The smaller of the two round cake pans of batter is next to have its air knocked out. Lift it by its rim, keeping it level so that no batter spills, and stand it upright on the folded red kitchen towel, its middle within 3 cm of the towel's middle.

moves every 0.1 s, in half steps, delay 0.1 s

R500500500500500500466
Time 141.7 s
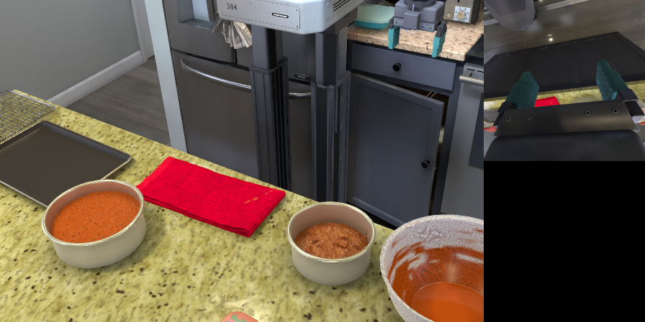C535 R591645556500600500580500440094e573596573

R495500493
R487500483498498500500
R473500463494494499500
R461500444492492498500
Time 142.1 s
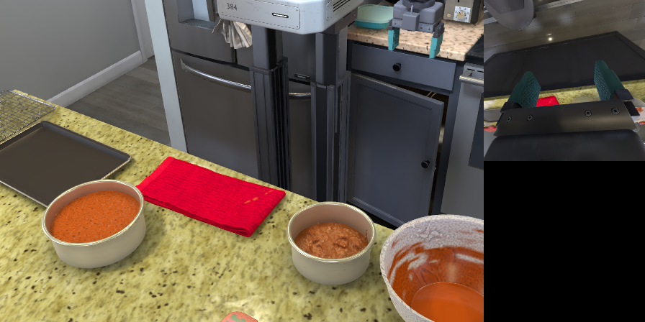C535 R588645552501600498581499441079e571596571

R448500429490490498500
R440498417488488497500
R435498412486486499500
R435498410486486499500
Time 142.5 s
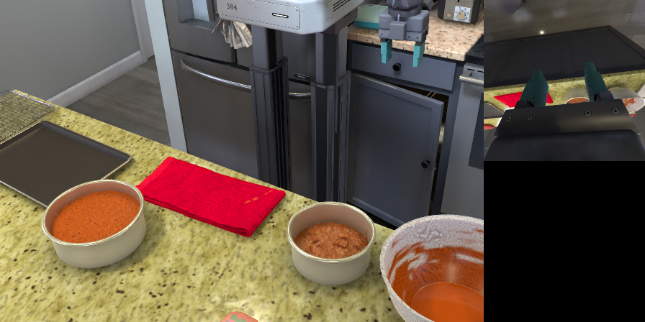C535 R576644536503600491586493449060e561596561

R435498410486488499500
R434496410486488497500
R435496410486488497500
R437496411488488499500
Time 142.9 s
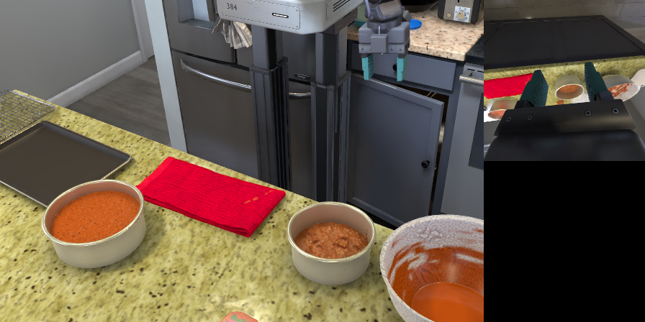C535 R563644518506598483590487457060e549596550

R436496408486486499500
R435494410486486499500
R434494410486488497500
R435494410486488497500
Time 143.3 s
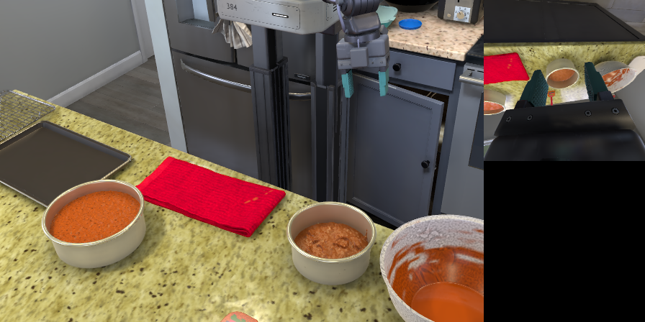C535 R549643500509596475593483467060e538596536

R435494410486488499500
R435494410486486499500
R435492410486486499500
R437492411488488497500
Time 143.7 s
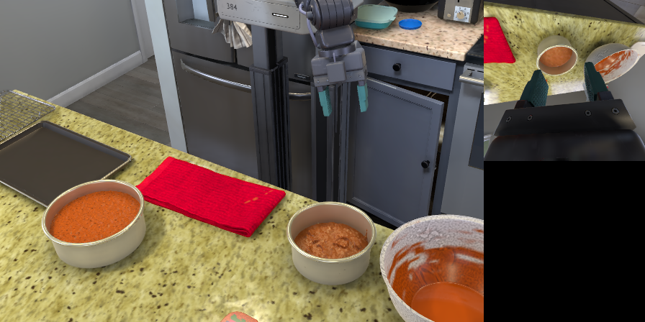C535 R536642482513594468595479478060e525596523

R436492408488488497500
R435492410486488497500
R435490410486488497500
R437490413486488499500
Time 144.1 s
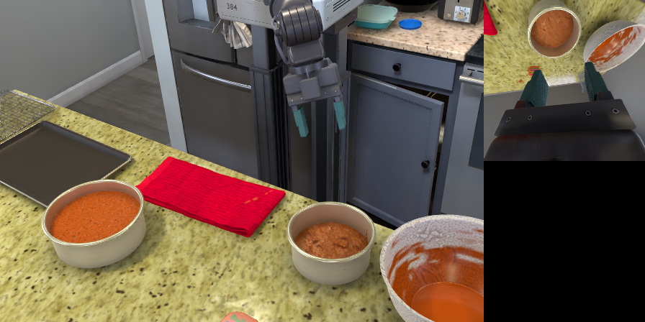C535 R522640464519590461596475489060e512596508

R441490416488488499500
R445492425488488497500
R456492437490490498500
R470496457494494499500
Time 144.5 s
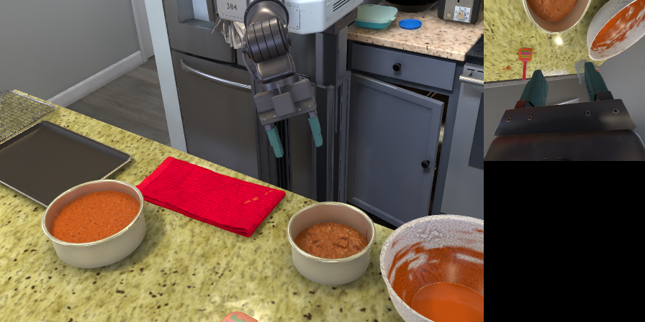C535 R511638449523587456596474499060e501596495

R484496478
R493498492498500500500
hold
R500500500
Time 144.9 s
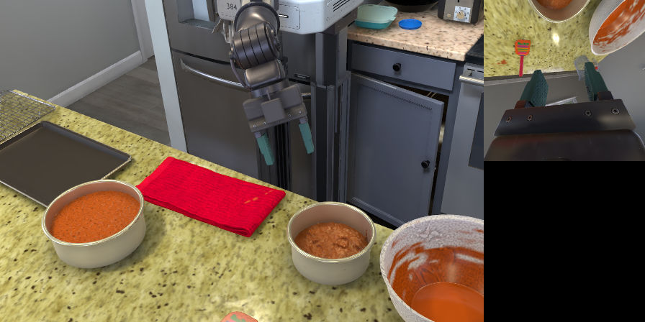C535 R509638446524586455596473500060e499596493

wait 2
R500508500e500510500
R500522500e500522500
R500540500e500538500
R500552500e502546498
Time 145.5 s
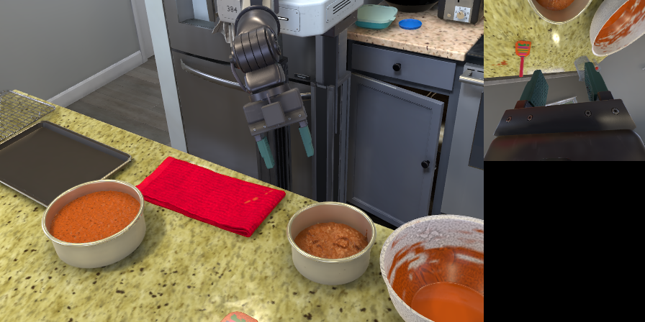C535 R509642446524586455596473500060e499600493

R500562500e503548495
R500560500e503548495
R500558500e502546498
R500558500e502548498
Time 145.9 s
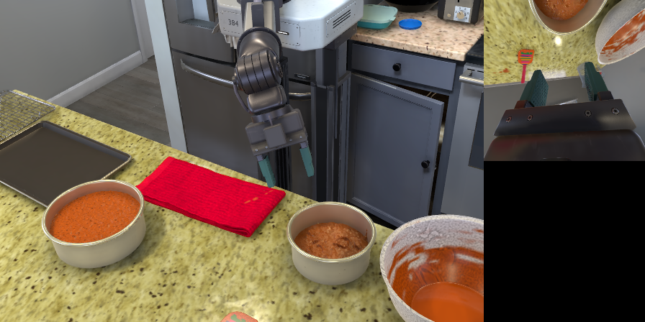C535 R509652446523587456597474499060e499610492

R500556500e500546498
R500556500e500546500
R500556500e500546500
R500556500e500546498
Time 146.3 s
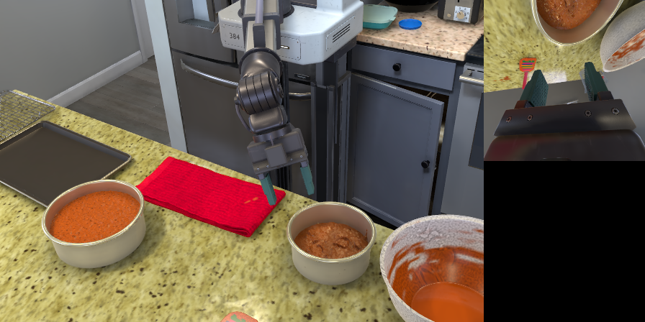C535 R509662446523587456597474500060e499620492

R500550500e500546502
R500538500e499540504
R500520500
hold
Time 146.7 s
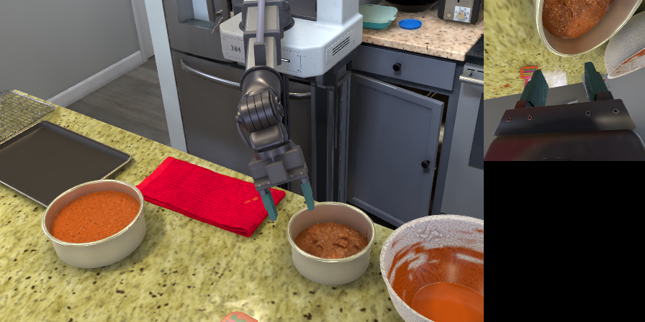C535 R509670446524586455596473500060e499628493

hold
R500504500
R500516500e500516500
R500532500e500532500
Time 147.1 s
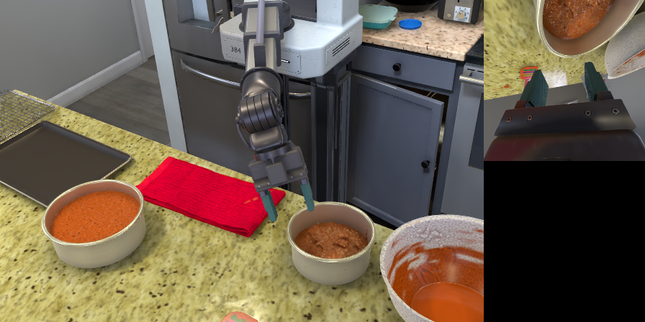C535 R509671446524586455596473500060e499629493

R500546500e502542498
R500558500e503548495
R500562500e503548495
R500560500e503548497
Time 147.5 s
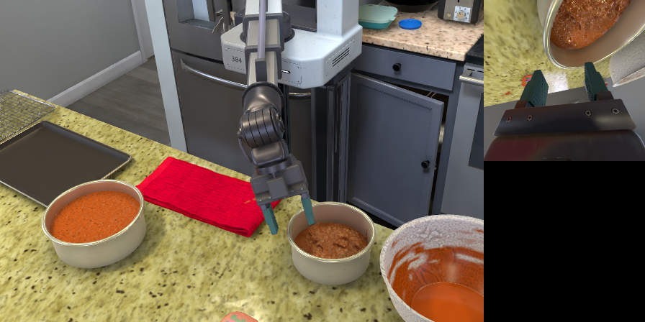C535 R509681446523587456597474500060e499638492

R500556500e502546498
R500552500e500546500
R500542500e499546506
R500524500
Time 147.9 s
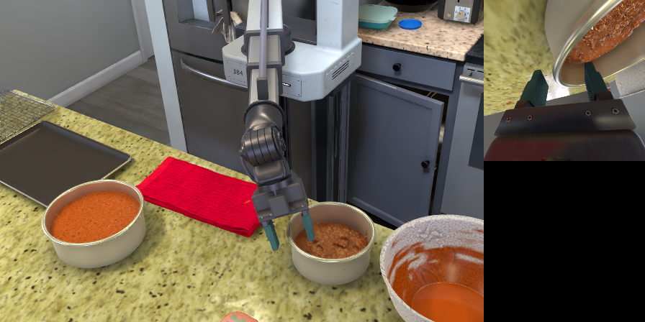C535 R509690446523586455596474500060e499648493

hold
R500498500
hold
hold
R500502500500500500460
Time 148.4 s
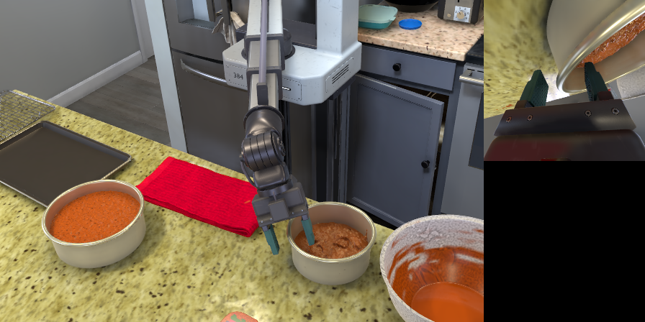C535 R509691446524586455596473500060e499649493

R500502500500500500460
R500500500500500500460
hold
R500500500500500500460
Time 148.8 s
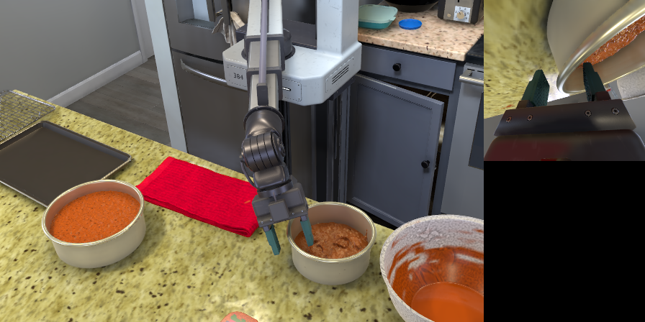C535 R509691446524586455596473500047e499649493

R500500500500500500460
R500500500500500500462
hold
hold
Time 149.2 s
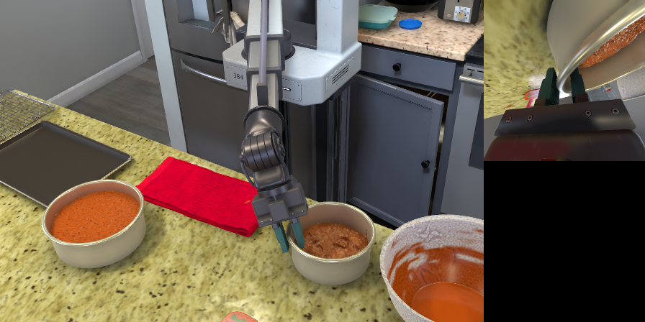C535 R509691446524586455596473500016e499649493

hold
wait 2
R498496500
R498482500e498482500
R500464500e498466500
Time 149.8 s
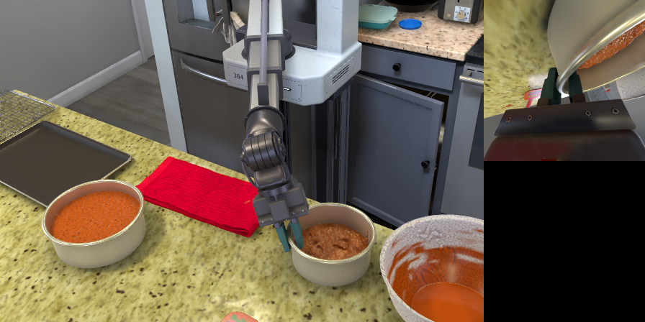C535 R509691446523586455597475500015e499648493

R502452502e498456500
R502448502e495454503
R500460502e496466499
R500478502499500494500e496484499
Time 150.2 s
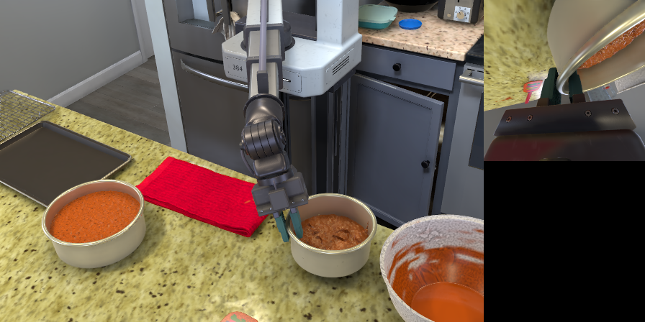C535 R509681446522586455597475500015e499639493

Re496500499
hold
hold
hold
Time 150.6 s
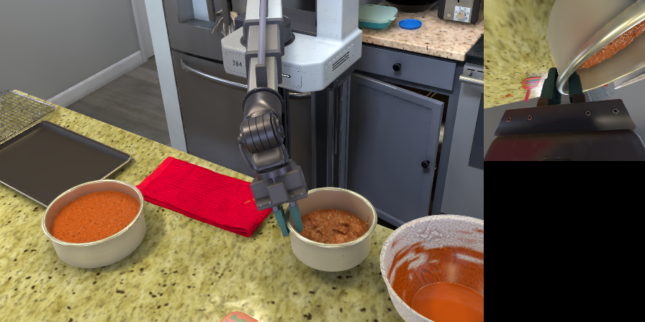C535 R509681446523586455597474500015e499639493

R494498509
R484498517501502496500
R469498532501506496500
R455498546501510496500
R444498560501512496500
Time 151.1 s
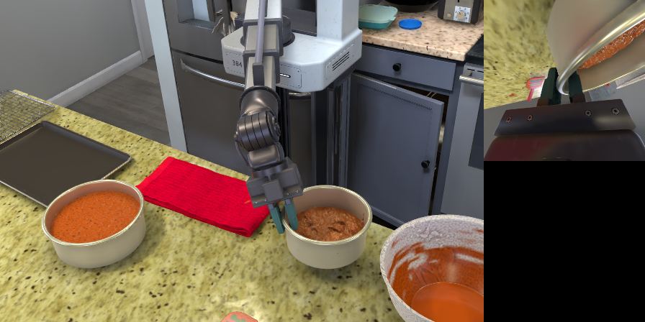C535 R504681450522586454596474497015e495639499

R437498566501512496500
R432498569501514496500
R429498571501514496500
R429498571500516498500
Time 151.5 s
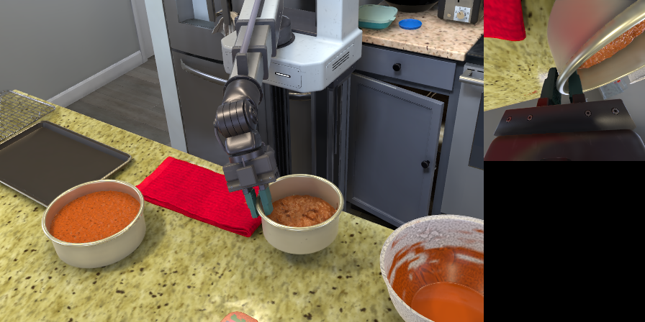C535 R491681464518586453596473488015e485639513

R429498571500516498500
R429498571501514496500
R429498573501514496500
R429498573498514498500
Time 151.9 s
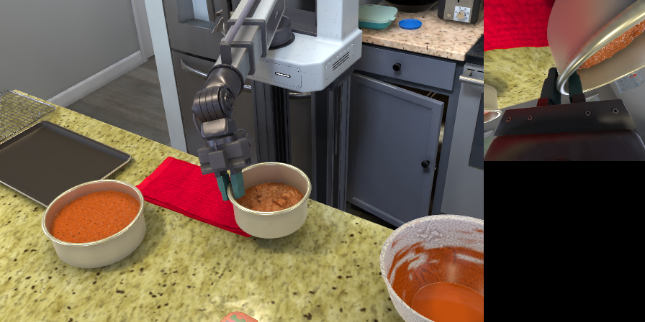C535 R477681478514586451594473479015e476639528

R431498571498516498500
R429498571501516496500
R429498573501516496500
R429498571500514498500
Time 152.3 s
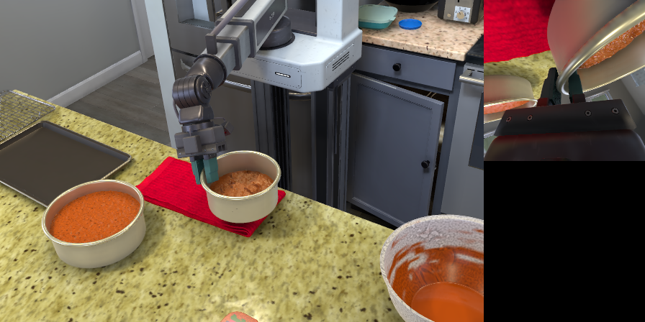C535 R463681493508586450591473469015e467639542

R432498567498514498500
R438500560498512498500
R448500552498510498500
R463498537500508498500
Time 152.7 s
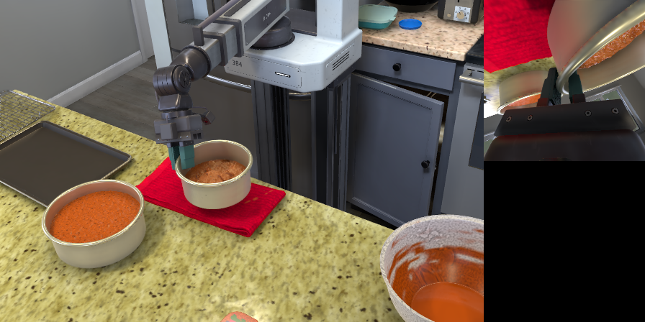C535 R449681508503586450588474460015e459639554

R476498524499506496500
R489498512
R497500505498502498500
R500498500
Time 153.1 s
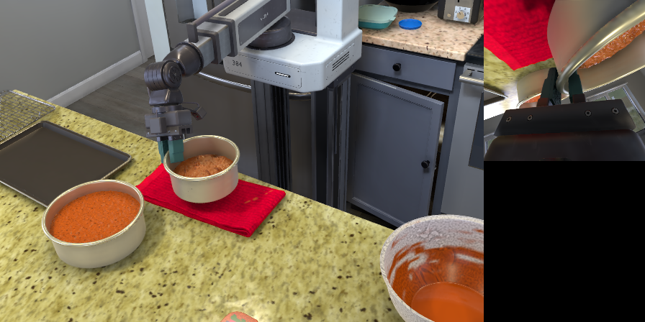C535 R445681511502586450587473458015e457639557

hold
hold
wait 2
R502500502
hold
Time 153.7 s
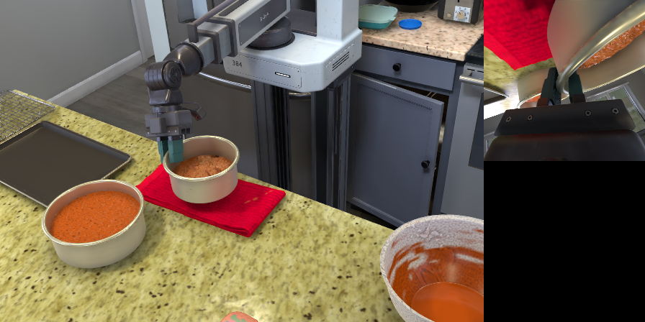C535 R445681511501587450587474457015e458639557

R502502502e499508504
R500504500e500508500
R500506500e500510500
R500504500e500510502
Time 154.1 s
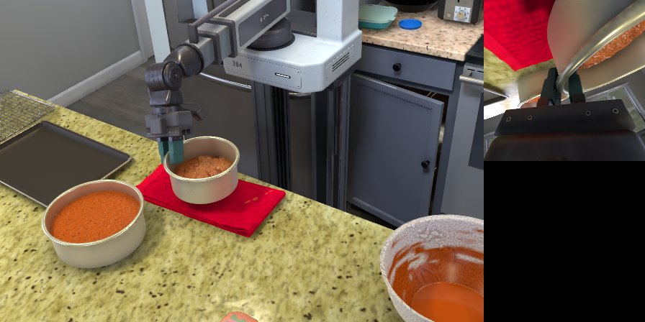C535 R445682511501587450587474457015e458640557

R502504502e499510504
R502506502e499512504
R502508502e499514504
R500508500e499514504
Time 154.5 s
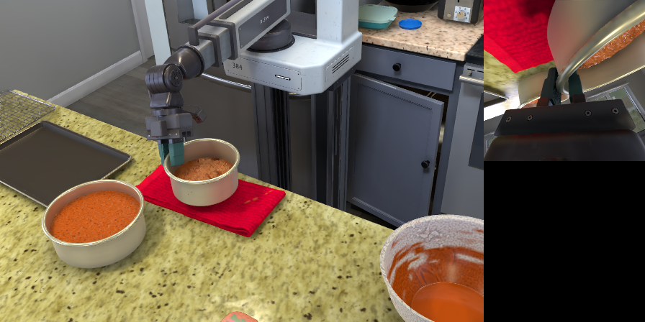C535 R445684511501587450587474457015e458642557

R500508500e499514504
R500508500e499514504
R502508502e501514504
R502510502e501514504
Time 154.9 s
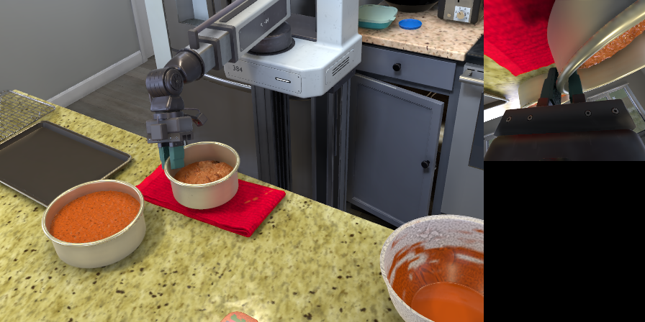C535 R445686511501587450587474457015e458644557

R502510502e499514504
R500508500e499514504
R500508500e499514504
R500508502e499514504
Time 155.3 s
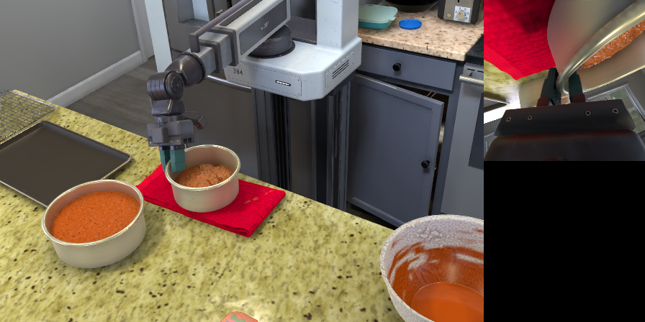C535 R445688511501587450587474457015e458646557

R502508502e501514504
R502508502e501512504
R502508500e500512500
R500496500498500498500e500500502
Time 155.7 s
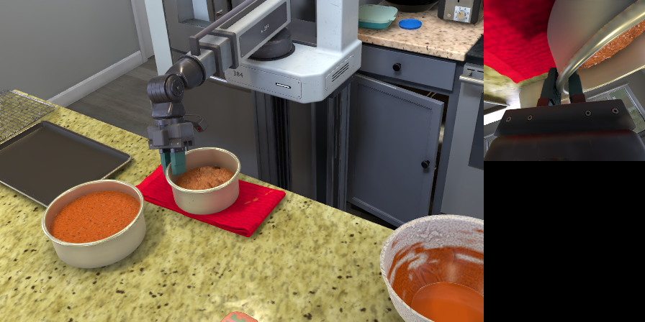C535 R445690511502586449586473457015e457648557

Re502496498
hold
hold
R502498502499500496500
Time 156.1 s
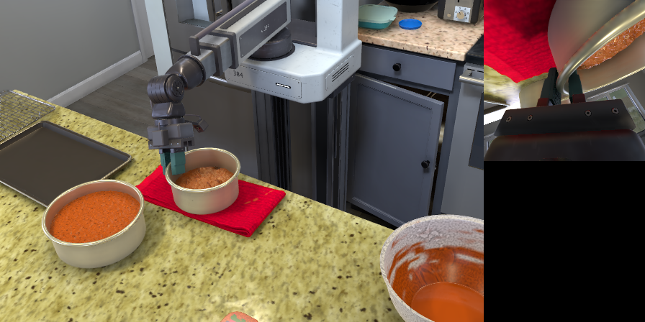C535 R445689511501586449587474457015e458647557

R500502500500500500540
R500500500500500500540
R500500502498500498540
R500500500498500498540
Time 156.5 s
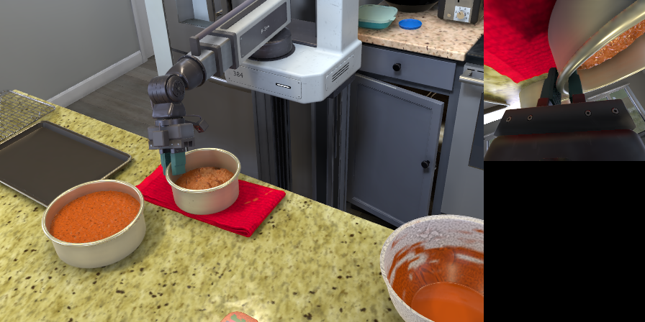C535 R445690511501586450587474457015e458647557

R502500500498500500540
R502498500500500500538
R500500500
hold
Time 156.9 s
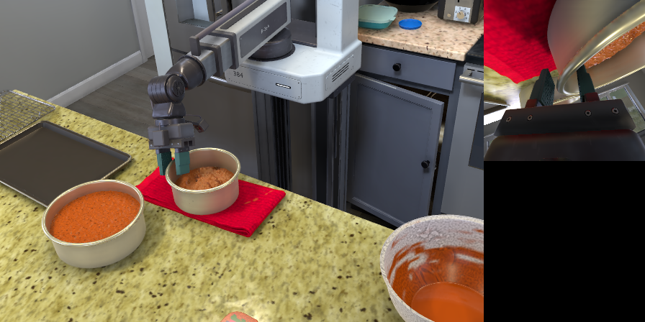C535 R446689511501586449586474457047e458647557

hold
hold
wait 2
R500498500
R500490500e500490502
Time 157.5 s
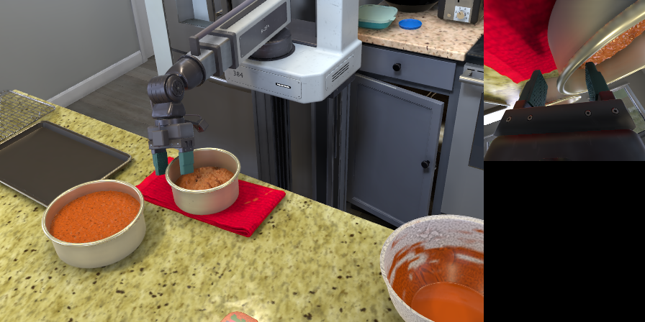C535 R445689511501586450586474457062e458647557

R500476500e500476502
R500460500e500462502
R500448500e499454504
R500438500e500452508
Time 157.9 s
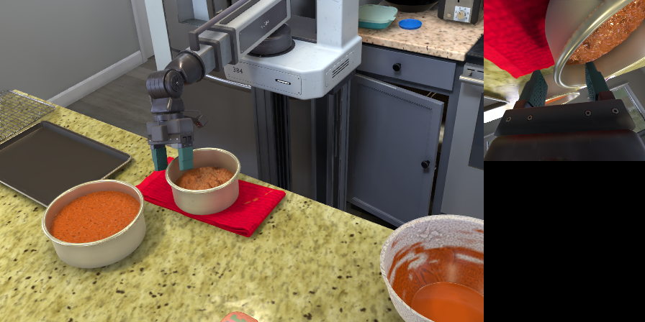C535 R445684511501586449586473457062e458640557

R500440500e501452506
R500440500e499452504
R500442500e500452502
R500444500e500452502
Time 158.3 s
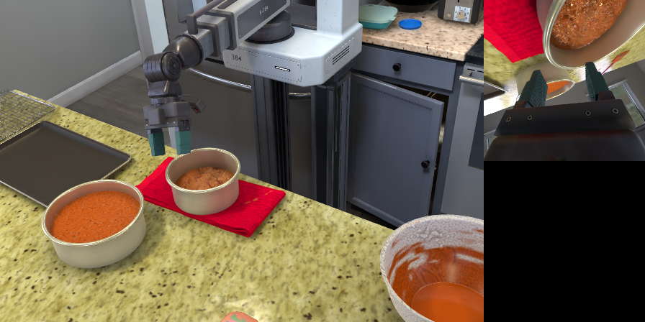C535 R445673511502585448586473458062e458630558

R500444500e500452500
R500444500e500454502
R500450500e500454500
R500460500e499458496
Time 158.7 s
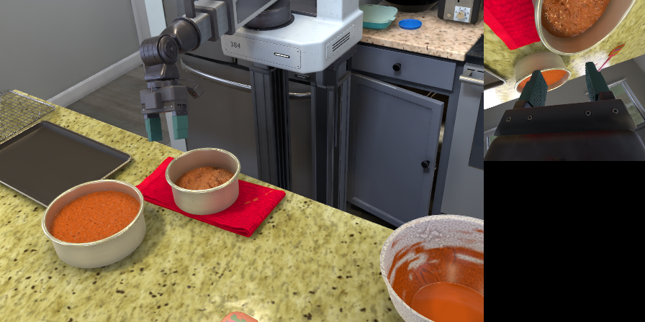C535 R445663511502585448586473458062e458620558

R500478500e501476496
hold
hold
hold
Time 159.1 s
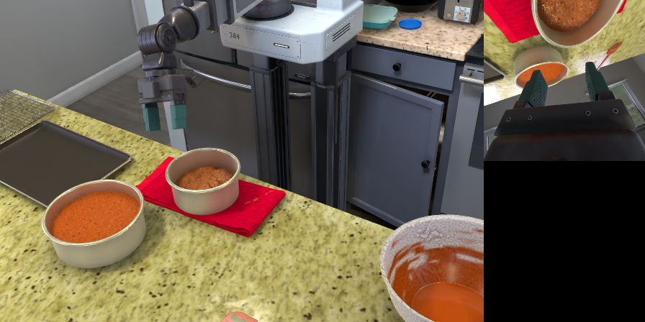C535 R445659511501586450586474457062e458617557

hold
hold
hold
hold
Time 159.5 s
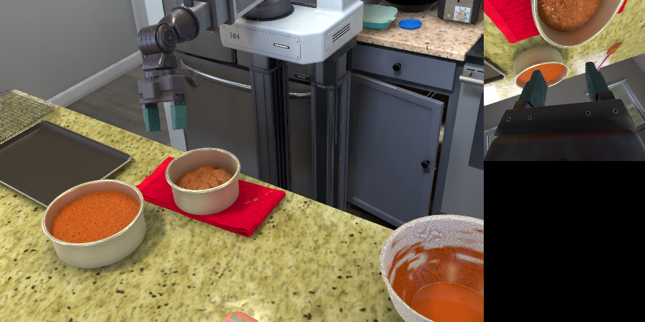C535 R445659511501586449586474457062e458617557

hold
hold
hold
hold
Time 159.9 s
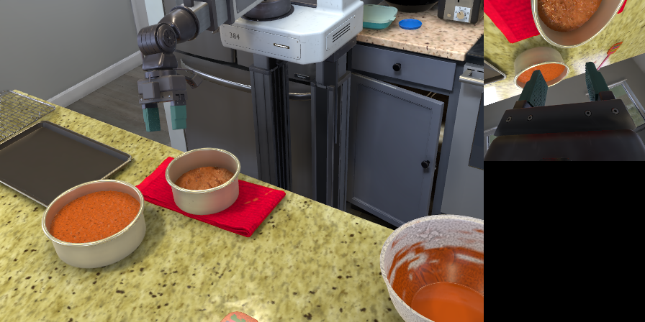C535 R445659511501586449586474457062e458617557

done
